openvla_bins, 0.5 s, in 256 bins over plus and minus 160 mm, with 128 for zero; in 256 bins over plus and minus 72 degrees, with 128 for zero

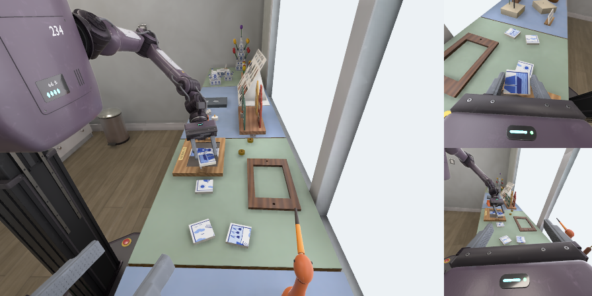R -114 130 237, 38 -46 81, 88 -9 -46, 110. L -56 23 711, 21 91 -37, -97 16 -17, 56. Base. Camera 482, -4 -84 -54

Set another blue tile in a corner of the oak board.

128 128 128 128 128 128 255 95 126 169 129 150 142 108 128 128 128
